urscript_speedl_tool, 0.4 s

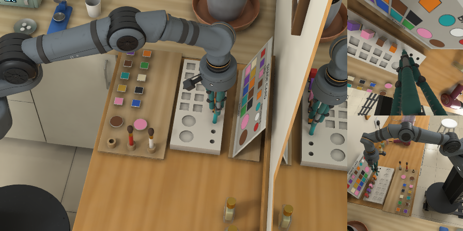R 143 1373 1002, 6 100 1, 92 -5 -39, 16. Base. Camera 1477, 1 82 58, 100 -1 0

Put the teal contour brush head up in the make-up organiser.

speedl(in_tool([0.000, 0.000, 0.001, 0.00, 0.00, 0.00]), a=5)
rq_move(198)
set_base([0.000, 0.000, 0.000])
